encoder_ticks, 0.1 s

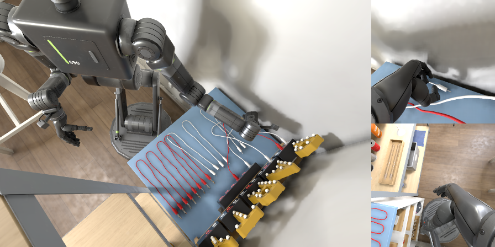R joints -15 8 -19 141 5 -101 90, 263 -88 122, 4 69 -72, 53 -62 -58, 96, tips 15 -12 123, 21 106 124, 4 106 125, -13 107 122, -28 104 102. L joints 0 26 58 73 -29 -96 127, 61 738 29, -1 42 -91, 100 4 0, 11, tips 17 -29 107, 18 -65 108, 6 -43 74, -10 -40 66, -22 -39 59. Torso joints 362. Base. Camera 449 380 940, -35 -1 -94, -11 99 3
1881,2142,1832,3648,2109,902,3070,96,15,-12,123,21,106,124,4,106,125,-13,107,122,-28,104,102,2043,2345,2703,2875,1713,957,3497,11,17,-29,107,18,-65,108,6,-43,74,-10,-40,66,-22,-39,59,362,0,0,2048

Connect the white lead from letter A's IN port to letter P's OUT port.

1882,2142,1832,3647,2109,901,3070,96,15,-12,123,21,106,124,4,106,125,-13,107,122,-28,104,102,2056,2358,2698,2835,1711,977,3507,12,17,-28,106,17,-66,108,6,-44,74,-10,-41,66,-21,-39,59,362,0,0,2048
